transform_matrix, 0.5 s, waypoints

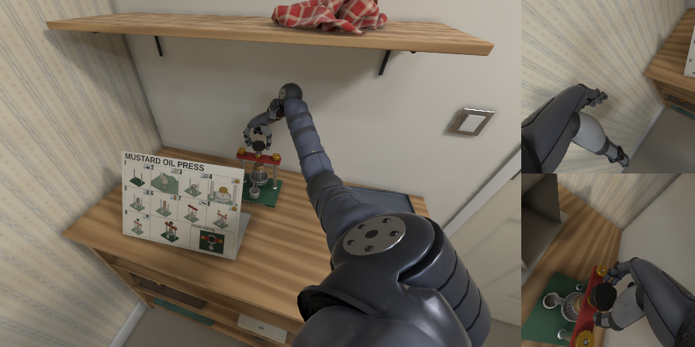R 576 -553 225, -1 0 -100, 96 29 -1, 58, tips 15 10 124, 24 83 125, 6 83 125, -10 41 66, -22 39 59. L 555 253 428, 0 0 -100, -100 0 0, 96, tips 15 12 123, 21 -106 124, 4 -106 125, -13 -107 122, -28 -104 102. Base. Head -47 41. Camera 107 -62 670, 51 -55 -66, -73 -68 0
right matrix: -0.294 0.956 -0.008 0.576 0.956 0.294 -0.003 -0.553 -0.001 -0.008 -1.000 0.225; gripper: 0.058; thumb: 0.015 0.010 0.124; index: 0.024 0.083 0.125; middle: 0.006 0.083 0.125; ring: -0.010 0.041 0.066; little: -0.022 0.039 0.059
left matrix: 0.000 -1.000 0.001 0.555 -1.000 0.000 -0.001 0.253 0.001 -0.001 -1.000 0.428; gripper: 0.096; thumb: 0.015 0.012 0.123; index: 0.021 -0.106 0.124; middle: 0.004 -0.106 0.125; ring: -0.013 -0.107 0.122; little: -0.028 -0.104 0.102
base: 0.000 0.000 0.000
head: -0.821 0.716

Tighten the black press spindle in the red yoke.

right matrix: -0.835 0.550 -0.004 0.575 0.550 0.835 0.004 -0.553 0.006 0.001 -1.000 0.225; index: 0.024 0.084 0.125; middle: 0.006 0.083 0.126; little: -0.021 0.039 0.059
left matrix: 0.000 -1.000 0.000 0.556 -1.000 0.000 -0.001 0.253 0.001 0.000 -1.000 0.428
base: 0.000 0.000 0.001
head: -0.819 0.715
